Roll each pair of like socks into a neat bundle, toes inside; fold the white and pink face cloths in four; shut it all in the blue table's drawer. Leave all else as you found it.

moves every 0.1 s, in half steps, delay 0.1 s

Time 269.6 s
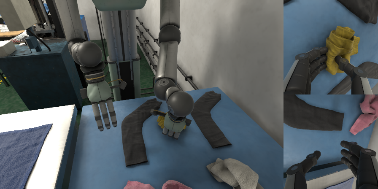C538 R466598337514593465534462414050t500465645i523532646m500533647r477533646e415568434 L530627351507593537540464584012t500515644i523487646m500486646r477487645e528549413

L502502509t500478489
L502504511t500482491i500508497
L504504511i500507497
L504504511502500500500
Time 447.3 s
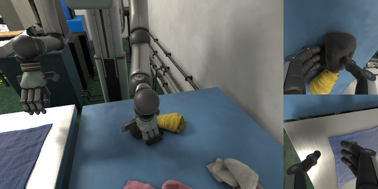C538 R396598355504593463511462408050t500465645i523532646m500533647r477533646e373568463 L500623348499595532458470586053t500536645i523466646m500466647r477466647e496555419

L505498491490500499500
L507498492490500499500
L504500495492500500500
L501496498
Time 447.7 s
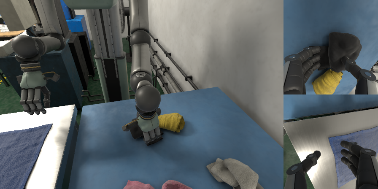C538 R396598355504593463511462408050t500465645i523532646m500533647r477533646e373568463 L501624346499597525457477587053t500536645i523466646m500466647r477466647e496556421

L501484498
L501470496
L501462498
L502458499
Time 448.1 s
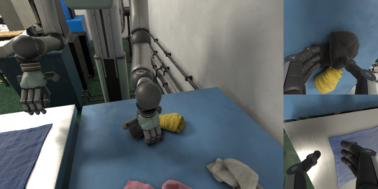C538 R396598355504593463511462408050t500465645i523532646m500533647r477533646e373568463 L501618345499597525457477587053t500536645i523466646m500466647r477466647e497556420

L502458499
L502462499
L500476500
hold
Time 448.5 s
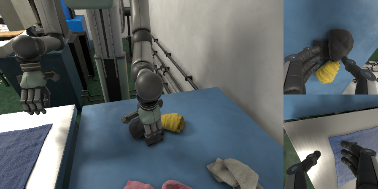C538 R396598355504593463511462408050t500465645i523532646m500533647r477533646e373568463 L502611344499597525457477587053t500536645i523466646m500466647r477466647e498555420

hold
L499498502
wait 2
L494502521487504500500t500503500i500496500m500497500r500496500
L488506540477506499500t500507500i500493500m500493500r500493500
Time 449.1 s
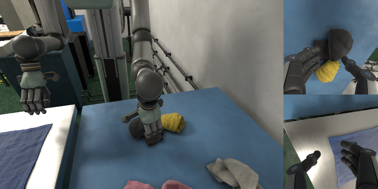C538 R396598355504593463511462408050t500465645i523532646m500533647r477533646e373568463 L501611344499597524458478588053t500536645i523466646m500466647r477466647e498557423

L485506550475506501500
L483504547475506501500
L484508545475506499500
L485508543475506499500
